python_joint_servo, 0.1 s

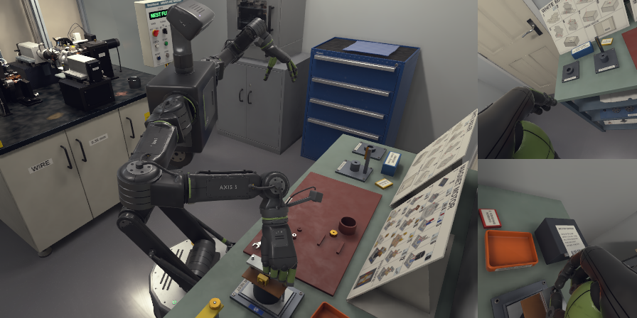R joints 101 88 -108 108 52 -87 99, 394 -552 113, 1 1 -100, 25 -97 -1, 0, tips 17 35 106, 19 55 108, 6 45 62, -10 42 56, -22 42 51. L joints 81 82 -39 137 90 -98 52, 333 302 306, 0 0 -100, -100 0 0, 96, tips 15 12 123, 21 -106 124, 4 -106 125, -13 -107 122, -28 -104 102. Torso joints 437. Base. Camera 376 -1083 775, -13 84 -53, 99 15 -1
right.servo_j([1.758, 1.532, -1.880, 1.878, 0.904, -1.525, 1.724])
right.gripper.move(0.000)
right.move_thumb(0.017, 0.035, 0.106)
right.move_index(0.019, 0.055, 0.108)
right.move_middle(0.006, 0.045, 0.062)
right.move_ring(-0.010, 0.042, 0.056)
right.move_little(-0.022, 0.042, 0.051)
left.servo_j([1.413, 1.440, -0.673, 2.384, 1.578, -1.709, 0.901])
left.gripper.move(0.096)
left.move_thumb(0.015, 0.012, 0.123)
left.move_index(0.021, -0.106, 0.124)
left.move_middle(0.004, -0.106, 0.125)
left.move_ring(-0.013, -0.107, 0.122)
left.move_little(-0.028, -0.104, 0.102)
torso.move(0.437)
base.move(0.000, 0.000, 0.000)

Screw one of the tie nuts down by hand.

right.servo_j([1.738, 1.374, -1.890, 1.735, 1.033, -1.758, 2.122])
right.move_thumb(0.018, 0.041, 0.103)
right.move_index(0.020, 0.047, 0.104)
right.move_ring(-0.011, 0.042, 0.057)
right.move_little(-0.021, 0.042, 0.051)
left.servo_j([1.406, 1.446, -0.676, 2.388, 1.574, -1.699, 0.901])
torso.move(0.439)
